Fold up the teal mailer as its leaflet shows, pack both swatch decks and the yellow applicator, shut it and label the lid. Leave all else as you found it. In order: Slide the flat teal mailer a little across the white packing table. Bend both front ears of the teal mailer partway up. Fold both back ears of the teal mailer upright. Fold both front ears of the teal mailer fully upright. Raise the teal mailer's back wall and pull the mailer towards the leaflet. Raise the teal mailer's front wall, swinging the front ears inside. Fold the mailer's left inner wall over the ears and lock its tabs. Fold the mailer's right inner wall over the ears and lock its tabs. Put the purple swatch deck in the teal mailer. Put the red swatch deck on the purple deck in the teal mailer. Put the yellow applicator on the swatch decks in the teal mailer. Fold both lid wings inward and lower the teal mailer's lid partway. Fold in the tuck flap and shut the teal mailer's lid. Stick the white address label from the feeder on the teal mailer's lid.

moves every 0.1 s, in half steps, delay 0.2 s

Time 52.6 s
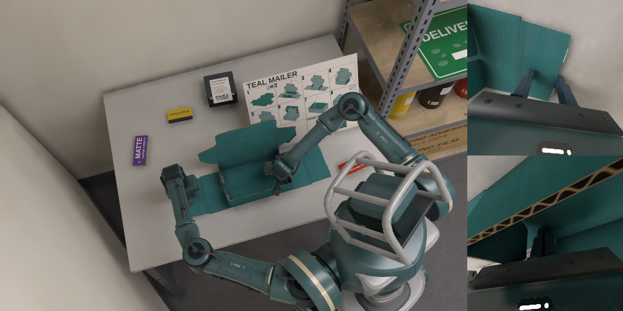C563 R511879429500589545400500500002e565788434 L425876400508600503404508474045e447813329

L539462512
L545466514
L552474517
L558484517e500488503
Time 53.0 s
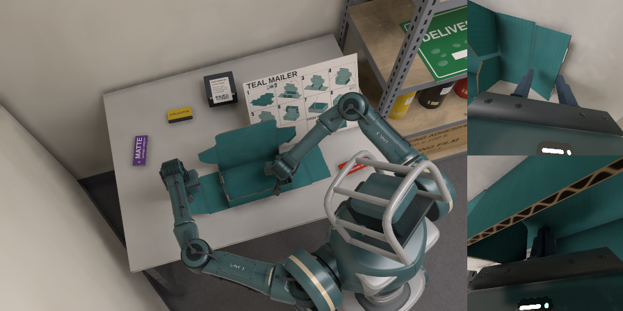C563 R511879429500589545400500500002e565788434 L429868401510599503404510474045e446810328

L561494517
L554500515
L521492506
L476484493
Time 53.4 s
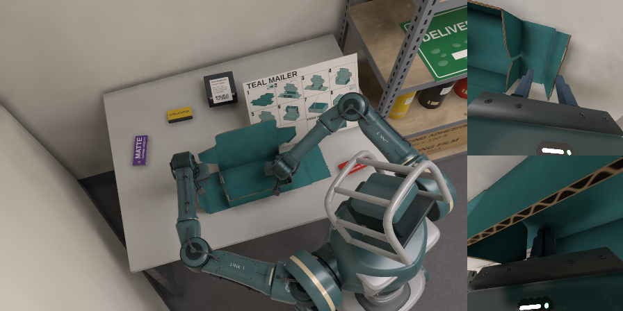C563 R511879429500589545400500500002e565788433 L439862404510599503404510474044e446807329

L435498484
L414532480
L415568482
L436584485
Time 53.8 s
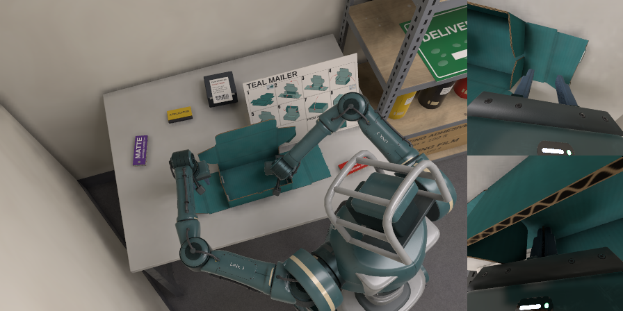C563 R511879429500589545400500500002e565788434 L434861402512599503404512475043e446808328

L475572495
L508544504
L525500508
L530466509e494480492
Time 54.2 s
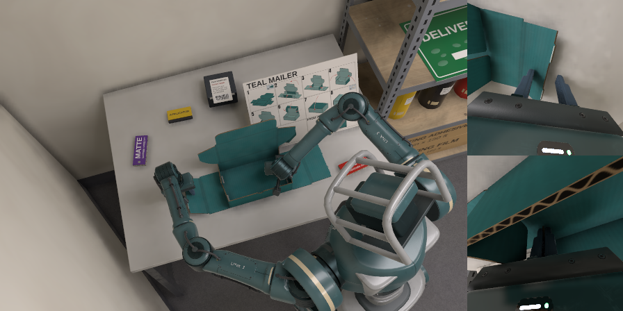C563 R511879429500589545400500500002e565788434 L424875399512599503404513475043e447813330

L536452512e494472492
L545462514
L554490515498500501500
L555520517
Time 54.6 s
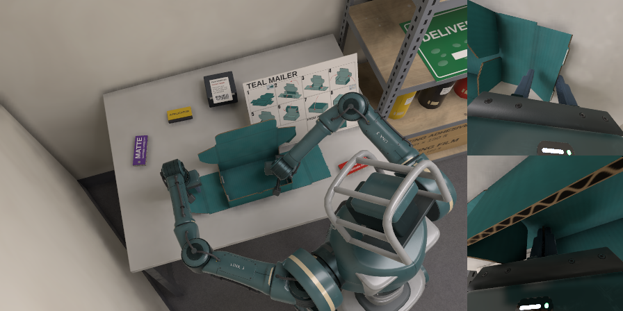C563 R511879429500589545400500500002e565788433 L430870401511599503404512474044e446810329

L540558511500500503500
L521576506500500503500
L507556502498500501500
hold
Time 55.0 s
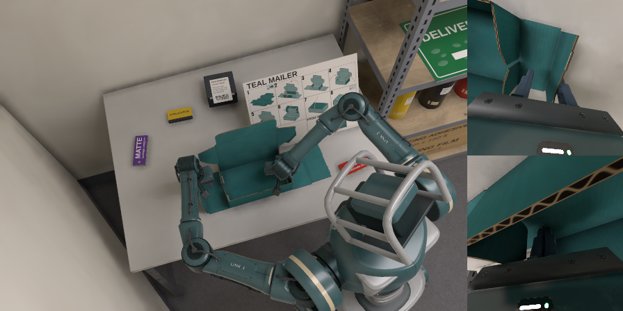C563 R511879429500589545400500500002e565788433 L441873404509600503404510474044e447812329

hold
hold
L505508503
L514510504
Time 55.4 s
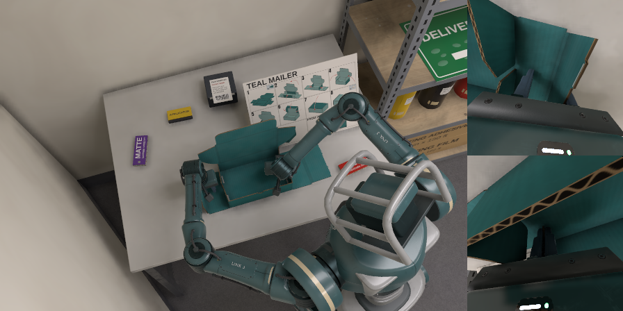C563 R511879429500589545400500500002e565788434 L442880404509600502404509474044e448815330

L517498504
L518484503
L521472506
L525468508e498480504
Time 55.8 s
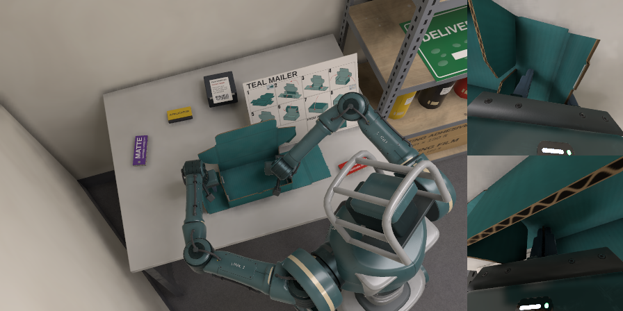C563 R511879429500589545400500500002e565788434 L442879404507600502404507473046e447815330

L529466510
R501528492503498500500 L533466512
L539468512
L543472514
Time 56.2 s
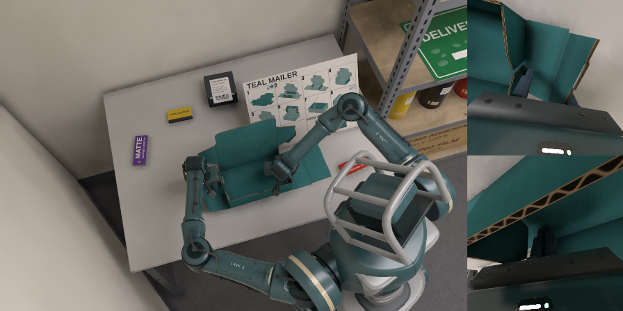C563 R511878429501589546400500500003e565788433 L445871405506600502404506473046e447810330

L548476515
L545472514
L548458515499500498500
L555448517500500503500
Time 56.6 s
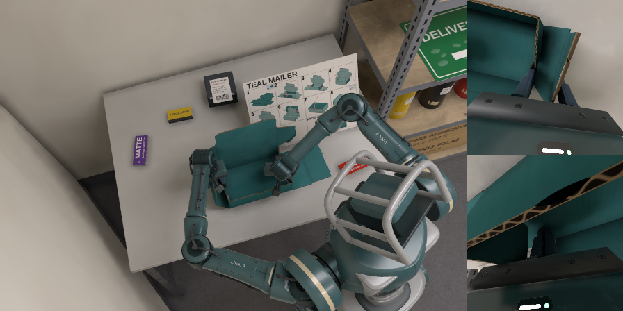C563 R511878429501588547400501500002e564788433 L452865407508600502404508474044e447809331

L569460521505500506500
L576482523509500508500e509486524
L566514521512500511500
L547536516512500511500
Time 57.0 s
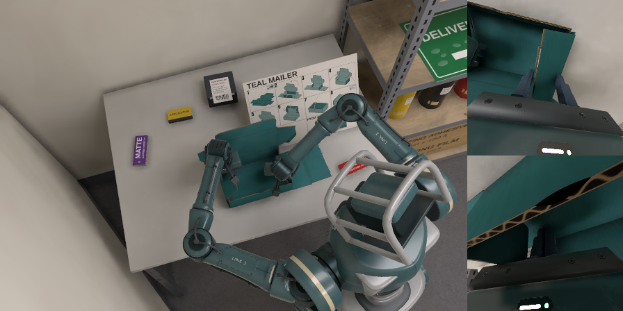C563 R511878429501588547400501500002e564788433 L465856411504600504404505474044e448805335

L523548509510500510500
L508548506511500507500
L500532503
hold
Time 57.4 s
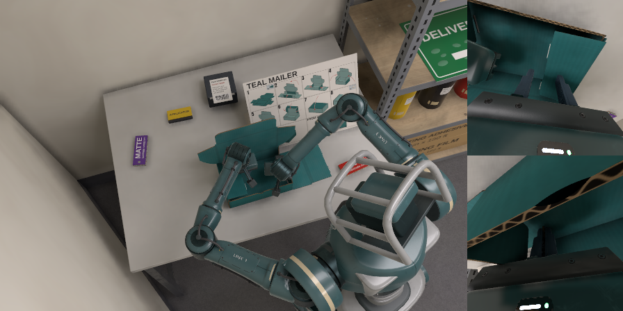C563 R511878429501588547400501500002e564788433 L474863413495599513403499474044e450807337

hold
hold
L493530501504500505500
L488556502508500509500
L484570500508500506500
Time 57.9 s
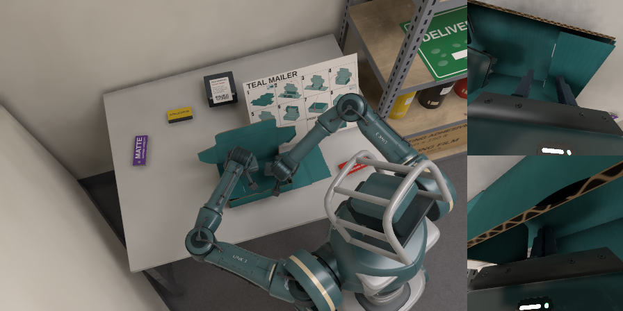C563 R511878429501588547400501500002e564788433 L474865414494599515403498474043e449809336

L479568496
L469544494e496512485
L461520490
L456500490
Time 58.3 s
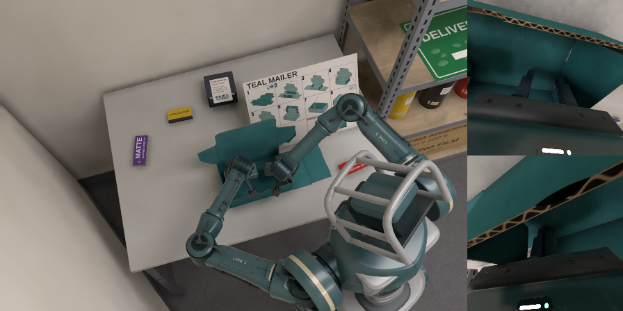C563 R511878429501588547400501500002e564788433 L471878413490598519404495474043e449814333

L457492491
L457486494
L459484495
L465492495511498507500
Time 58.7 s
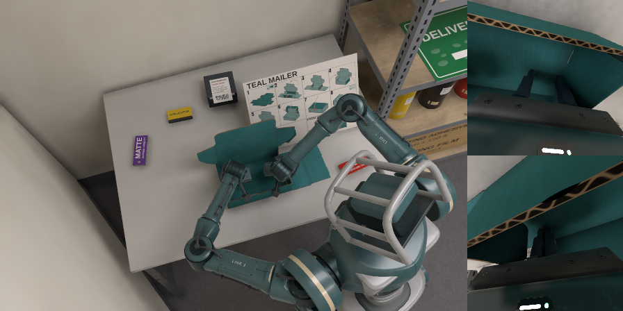C563 R510878428499589546400499500002e564788433 L466879411492598519403497475041e448814330

L472502497522498511500
L476506496527498511500
L479508497530498512500
R514528504 L481510495530498512500
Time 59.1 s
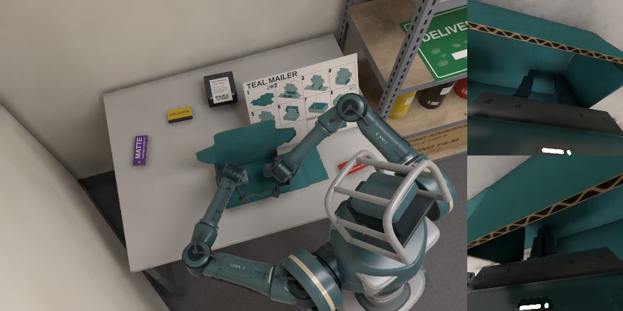C563 R510878428498589546400499498002e564788433 L464879411490596527403496475040e446815326

L484518493528498508500
L487528490519498505500
L488536489513496500500
L487536487
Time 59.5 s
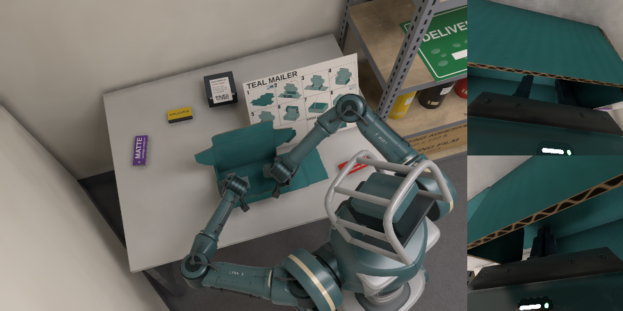C563 R510879428498589546400500497003e563788432 L463878412483587546403494476042e445817319

L486534486
hold
L486534486
L486534486
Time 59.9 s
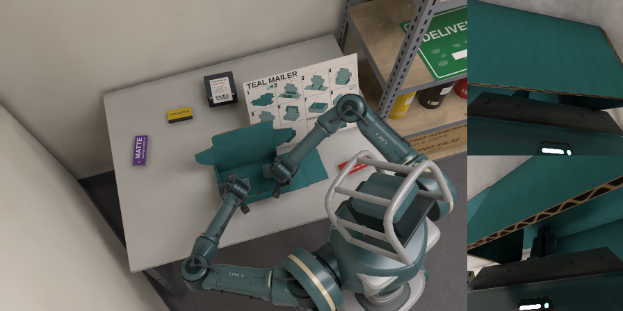C563 R510879428498589546400500497003e564788432 L463878412481586548403492476042e445818318

hold
R509526505502506499540
R498516501503506497540 L496528485
R483508496506506498539 L503522485e498508478
R471506490 L504520489e498504481
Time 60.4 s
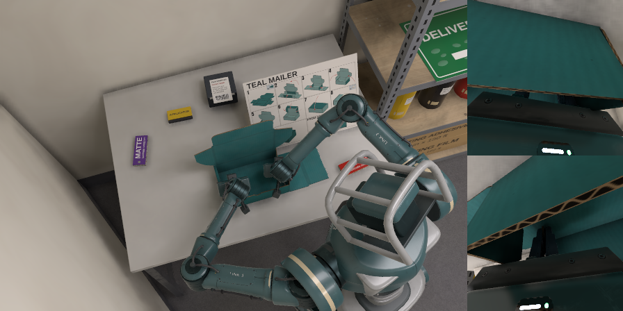C563 R510878428499589546400500497009e564788432 L463878412481586548403491476042e445818318

R466502487 L503514495
R475482492 L509482498501498492500
R485462497501500502500 L516448500494496489500
R496458501490496503500 L513434503492498491500
